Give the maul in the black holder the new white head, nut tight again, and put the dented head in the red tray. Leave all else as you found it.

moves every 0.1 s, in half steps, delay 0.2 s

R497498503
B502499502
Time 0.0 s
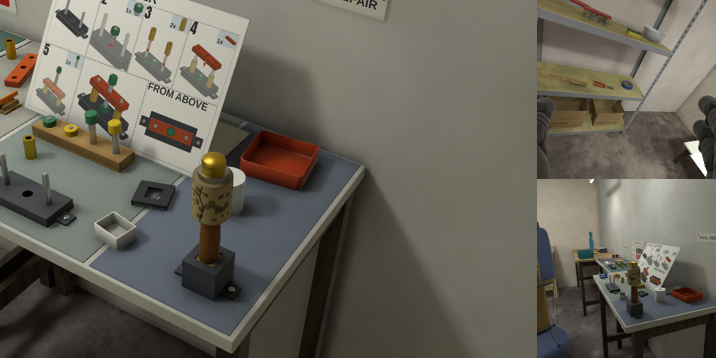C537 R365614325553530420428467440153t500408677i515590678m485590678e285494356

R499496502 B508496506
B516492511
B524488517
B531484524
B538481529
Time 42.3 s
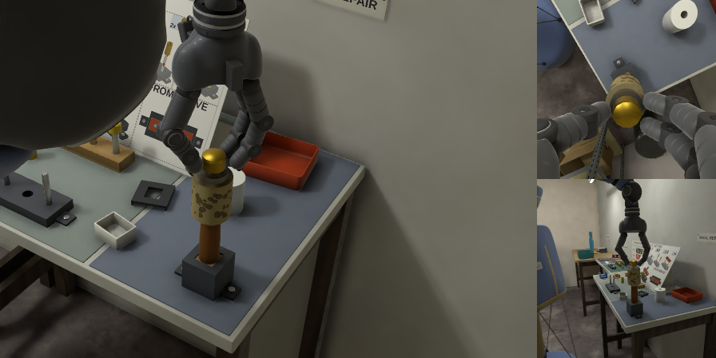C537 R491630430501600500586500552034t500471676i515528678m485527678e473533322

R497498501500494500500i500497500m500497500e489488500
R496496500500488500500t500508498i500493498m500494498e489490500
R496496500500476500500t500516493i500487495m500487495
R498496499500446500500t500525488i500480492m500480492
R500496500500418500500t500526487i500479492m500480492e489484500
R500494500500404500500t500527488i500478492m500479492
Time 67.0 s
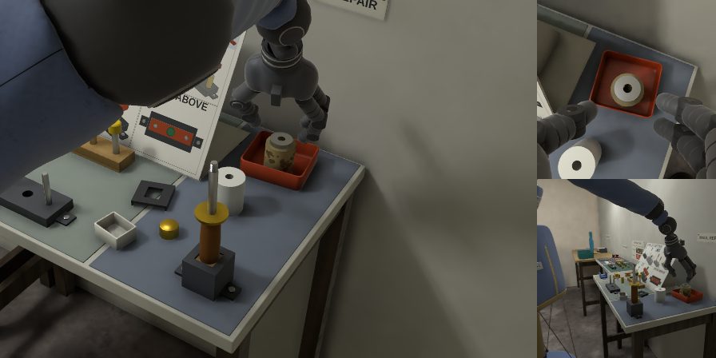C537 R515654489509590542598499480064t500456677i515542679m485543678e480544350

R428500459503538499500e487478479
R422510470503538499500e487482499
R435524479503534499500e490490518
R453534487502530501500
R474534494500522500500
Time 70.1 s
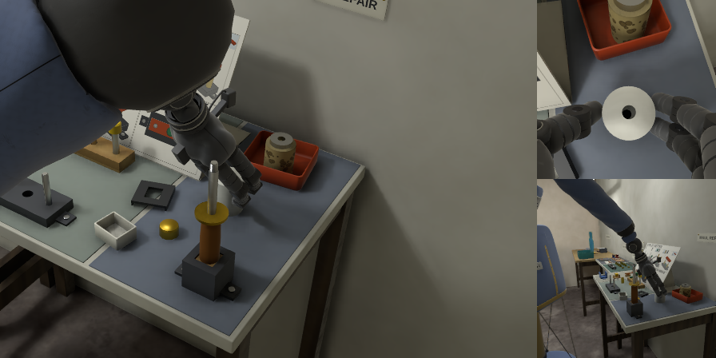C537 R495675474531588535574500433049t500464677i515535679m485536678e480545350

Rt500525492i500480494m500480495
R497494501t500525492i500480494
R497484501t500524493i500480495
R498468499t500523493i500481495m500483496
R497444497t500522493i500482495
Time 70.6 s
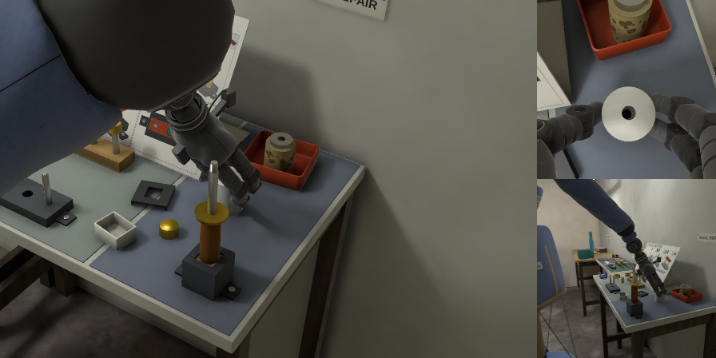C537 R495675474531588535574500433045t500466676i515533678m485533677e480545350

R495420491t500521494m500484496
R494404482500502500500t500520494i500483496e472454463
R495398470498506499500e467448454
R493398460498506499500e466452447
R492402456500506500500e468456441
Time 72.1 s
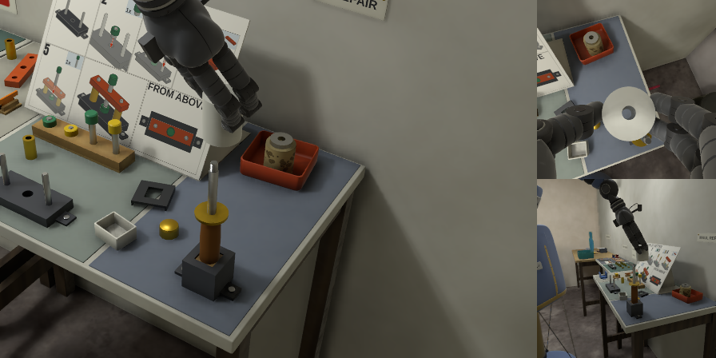C537 R492616440536588531564500424045t500466676i515534678m485534678e458519309

R494502467e499506471
R496508483
hold
R497500501500502500500
Rt500516496i500487497m500488497
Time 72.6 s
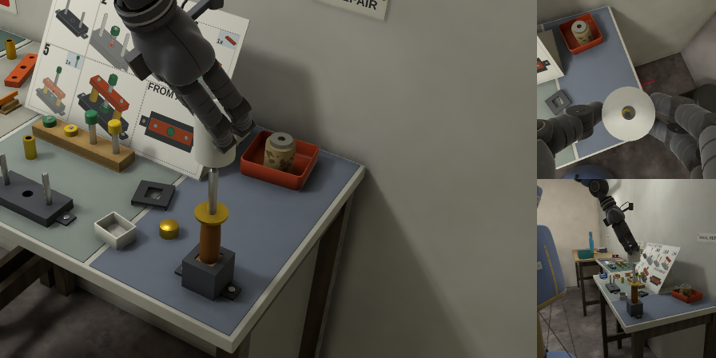C537 R490617430536588529563500422046t500466676i515533678m485534678e455520298

hold
R497498501t500515496
R497504501497500501500
R496512500495500502500
R496516500
R497520501
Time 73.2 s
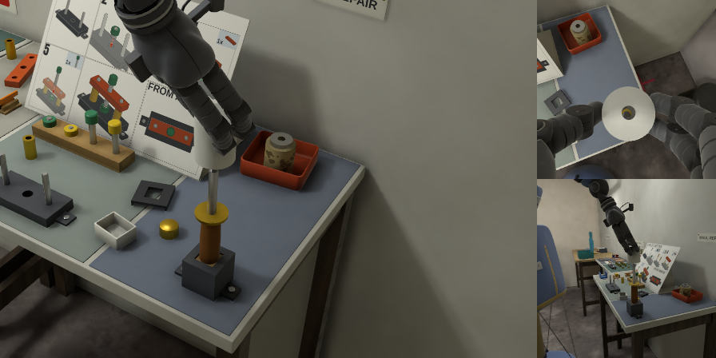C537 R490617430536589529562500422046t500466676i515533678m485534678e456520299

R497532501
R497546501e520518508
R496562500e524522510
R496568500e530526512
R497562501e530526512
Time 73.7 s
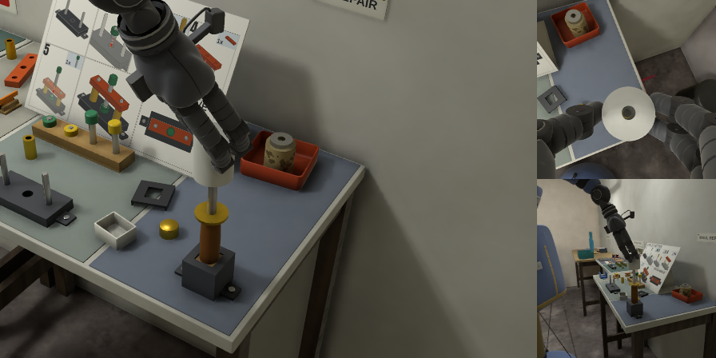C537 R490625430536589527562499422046t500466676i515533678m485534678e459522301

R497548501
R496530500
R496516500
R496506500
hold
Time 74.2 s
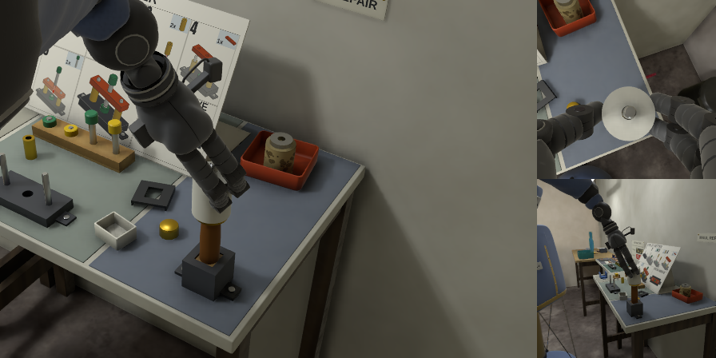C537 R490640430536589527562499422046t500466676i515533678m485534678e464527305

hold
R498502499t500512497i500490498m500491498
R498500499t500504499i500497499m500497499
R497498501t500499500i500501500m500501500
R497494501t500498500i500502500m500502500
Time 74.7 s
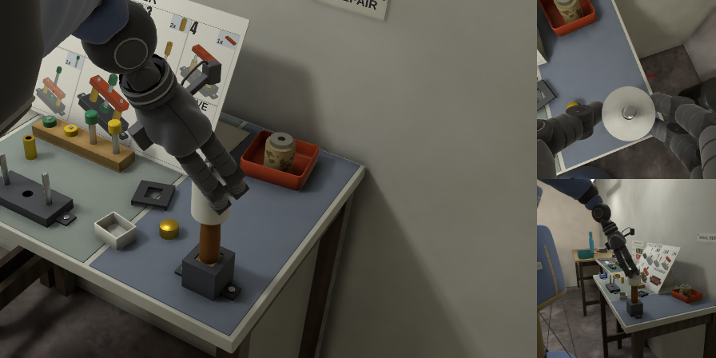C537 R490640430536589528562499422046t500466676i515534678m485534678e465527304

R497486501t500497500i500503500m500503500
R497476501t500496500i500504500m500504500
R497458503497500501500t500490500i500510500m500510500
R500444504493500506500i500508500m500508500
R503440508488500514500e480478516
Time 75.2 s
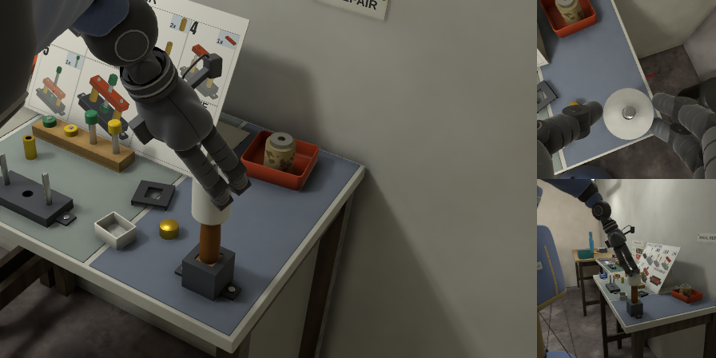C537 R490637430536589527562499422055t500461676i515538678m485538678e464526304

R506446511483500521500e484478532
R507452514482500523500e488480545
R505456513483500521500
R502466510487500516500
R500478506492500510500
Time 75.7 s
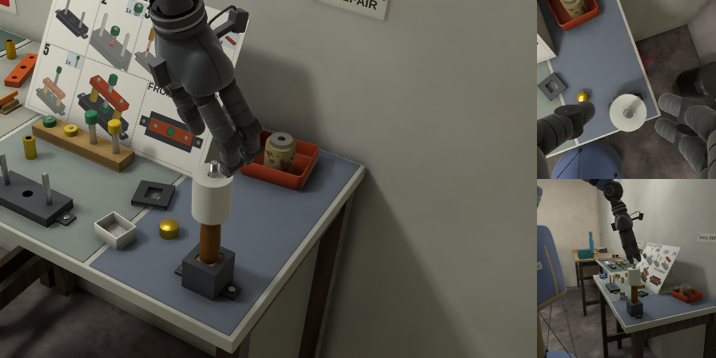C537 R492624432521596516563499422069t500453676i515545678m485545678e459521309

R497490501
R497494501499500502500
hold
hold
Ri500501500m500501500
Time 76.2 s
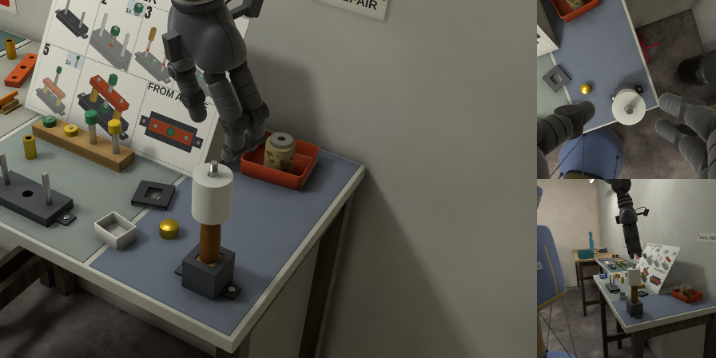C537 R492620432515598511563500422069t500453676i515545678m485545678e458519315

Rt500493503i500507502m500507502
Rt500481504i500520503m500522503
Rt500464502i500535501m500530502
Rt500466499i500535498m500537498
Rt500475496i500522497
Rt500488497i500513498
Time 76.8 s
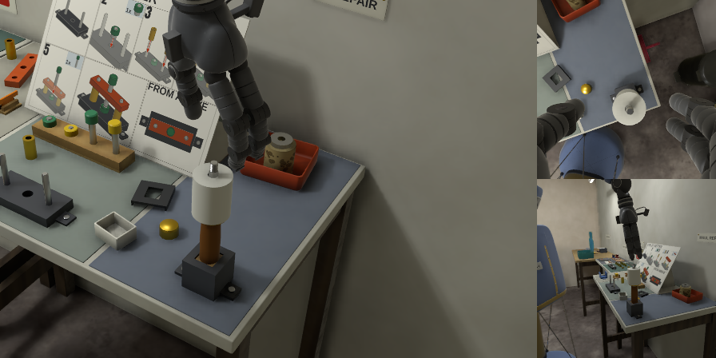C537 R492620432514598511563500422096t500440680i515558681m485559681e458519315

Rt500494498i500506499
Rt500498499
R497498503t500504500i500496500m500496500
R500504511500502500500t500512500i500488500m500488500
R507510525497504501500t500512500
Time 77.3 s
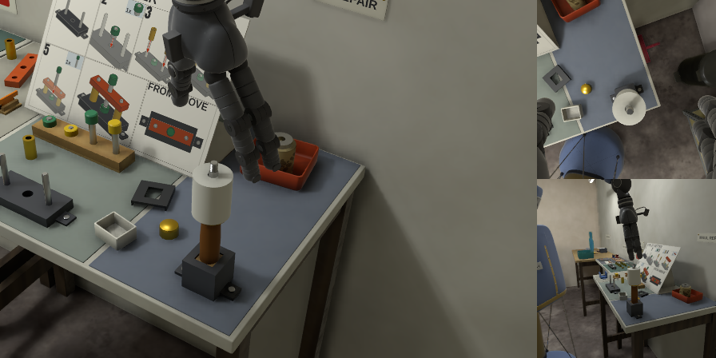C537 R492620432515598511563500422153t500408677i515590678m485590678e458519315

R515520547497508501500t500510499i500490499m500490499
R522528568498512504500t500507499i500490499m500490499
R526538582498514506500t500506500i500489500m500489500
R530540590498516506500t500506500i500488500m500488500
R531542593498516504500t500507500i500488500m500487500e519530610
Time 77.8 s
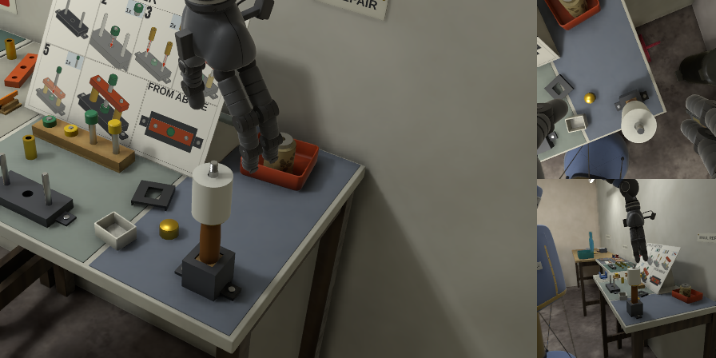C537 R495625441513599509558500419128t500424677i515574678m485574678e461521326

R531540593498516504500t500507500i500488500m500488500
R531540593498516504500t500508500i500488500m500488500
R531542593498518504500t500508500i500488500m500488500
R532542591498518504500t500509500i500488496m500488495
R531540593498516504500t500509500i500488491m500488490
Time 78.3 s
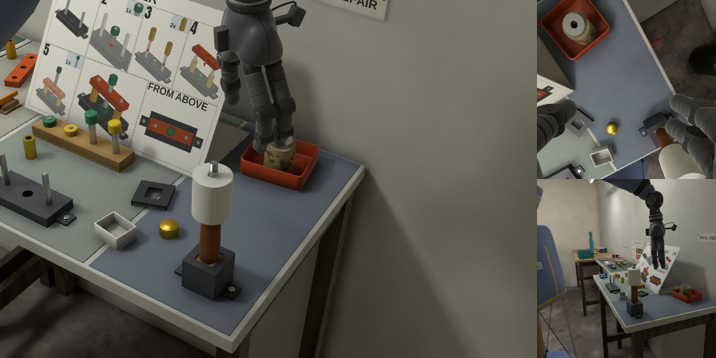C537 R504636465508600505546500411099t500434677i515556678m485555678e466529355

R531540593498516504500t500510500i500487484m500487483
R532540591498516504500t500509500i500489486m500490487
R528538583498514504500t500512493i500496492m500497492
R523534575498514504500t500512488i500497497m500498498
R518534555499512502500t500512485i500499499
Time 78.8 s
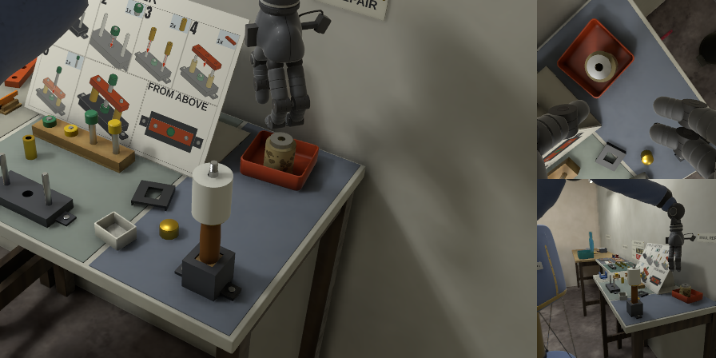C537 R513647488503600501532500405064t500448677i515535663m485534662e466543385

R511536537500510500500t500511491i500499499m500497499
R506530516500506500500t500509500i500493498m500493498
R500520504500504500500t500498502i500499500m500500501
R498508499t500499496i500501500m500502500
Rt500500496i500499500m500499500
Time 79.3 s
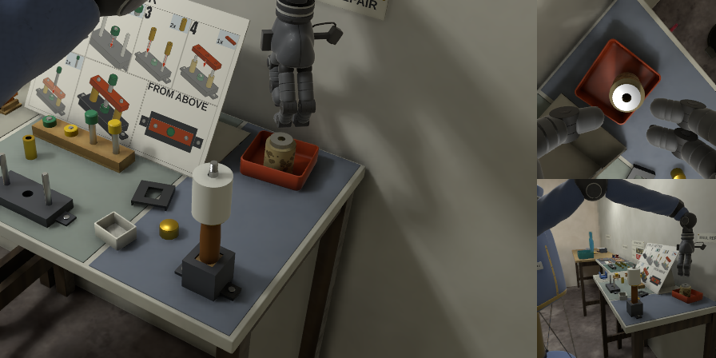C537 R518656501500600499523499403044t500466662i515532660m485532660e464555403

R497498501t500501496i500502500m500502500
hold
R497500501
R497506501
R497518501
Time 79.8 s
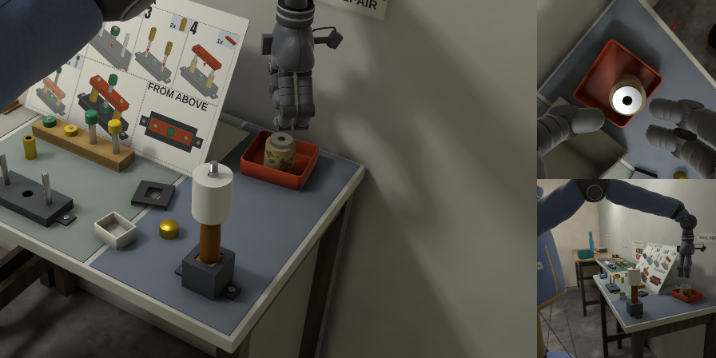C537 R518659501500600499522499402043t500466659i515531660m485532660e464556403

R496534500
R496544500
R497540501
R499530502
R497520501
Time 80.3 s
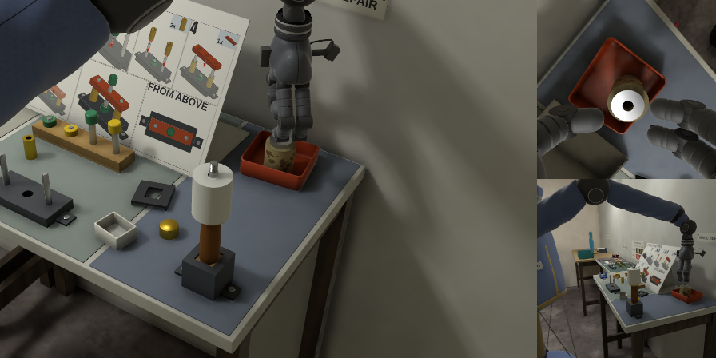C537 R518665501500600499522499402044t500466659i515532660m485533660e466559403

R498514499
hold
hold
R496498500
hold
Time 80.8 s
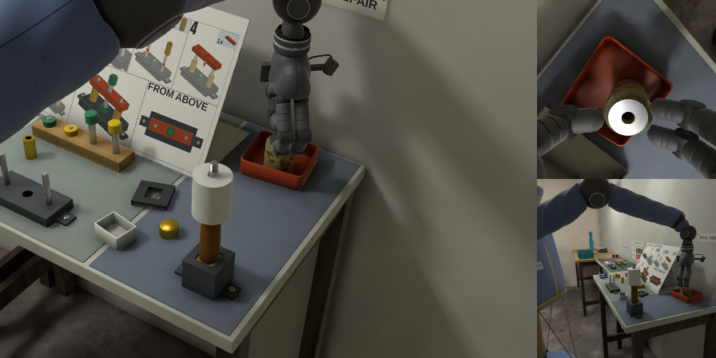C537 R518671501500600499522499402044t500466659i515532660m485533660e468562402

Rt500505500i500496500m500496500
Rt500506500i500495500m500495500
R497496501
Rt500504500i500495500m500495500
Ri500495500m500495500
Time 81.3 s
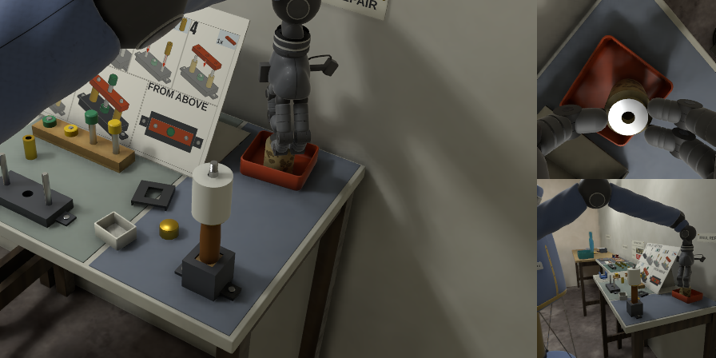C537 R518671501500600500522499402036t500471659i515529660m485529660e468562402

Rt500502500m500495500
Rt500498499i500500501m500501500
Rt500500498i500499499m500499499
Rt500503498i500498499m500498499
Rt500505498i500496498m500495498
Rm500496499
R497488501
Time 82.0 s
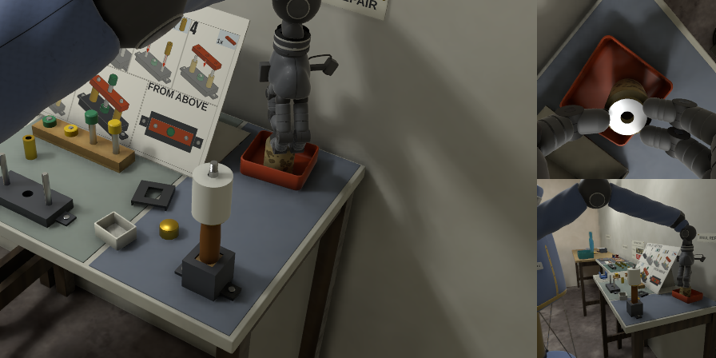C537 R518671502500600500522499402031t500472658i515525660m485525660e468562402

R496476498i500496499
R493456491500496500500m500495499
R490444478500492500500
R481434453500482500500
R473432428500472500500
R469432413500466500500
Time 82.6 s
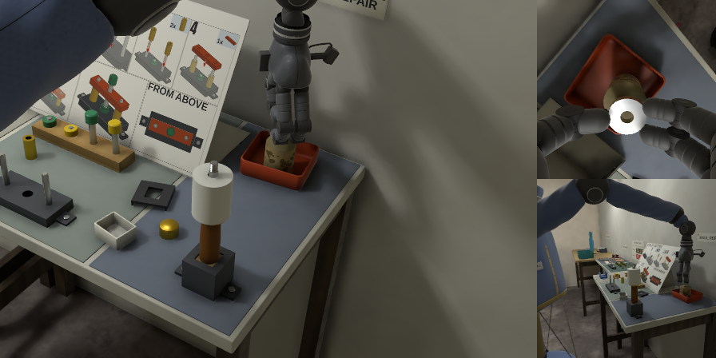C537 R517665500500600500524500403030t500472658i515525660m485525660e467557400

R465434412499464502500
R465434412499464502500
R465436412499464502500
R465434412497464501500
R464434414497464501500
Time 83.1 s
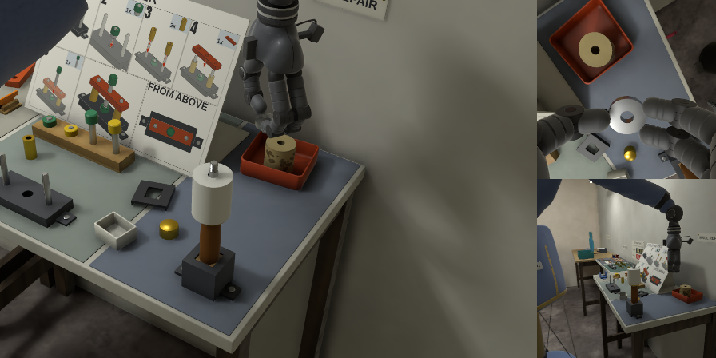C537 R509647479501600501551500414030t500472658i515525660m485525661e467538376

R466434415497464501500
R467436413499464502500e467446417
R464438409499464502500e465448416
R462446409497464501500
R465472412497464501500
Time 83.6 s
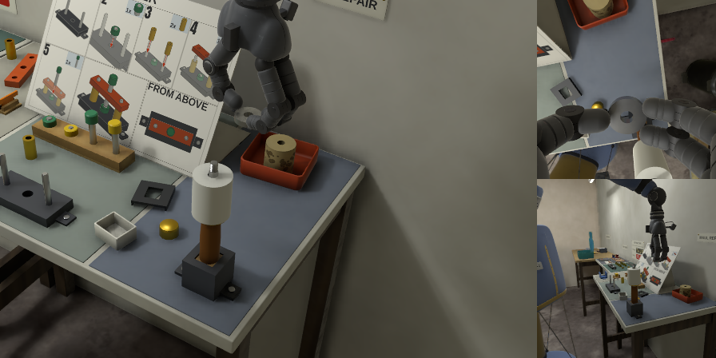C537 R502633459501600501574500433030t500472658i515525660m485525661e460522351

R467498417497468501500
R473516430497474501500
R478520448499478502500
R486520470499484502500
R492516488499490502500
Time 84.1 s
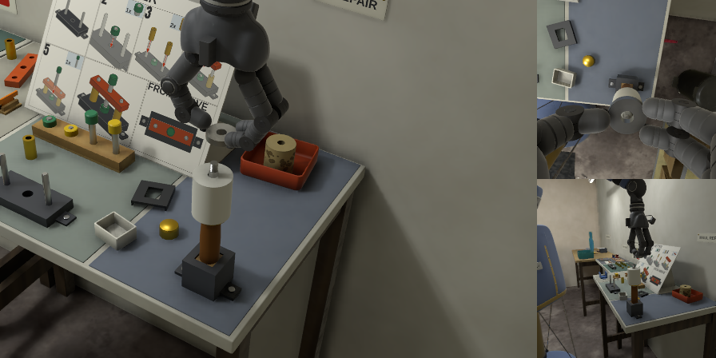C537 R493626436501600501591499458030t500472658i515525660m485525661e454515330

R494508498
R496502498
hold
hold
R498502499
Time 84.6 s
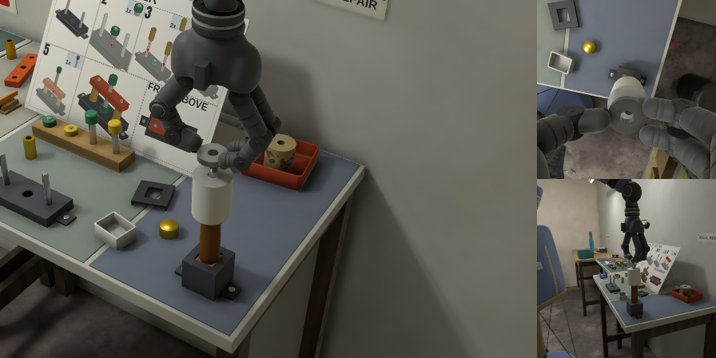C537 R491630430500600501595500468030t500472658i515525660m485525661e456516325

R500510500
R500516500
R497516501
R496516500
R497516501
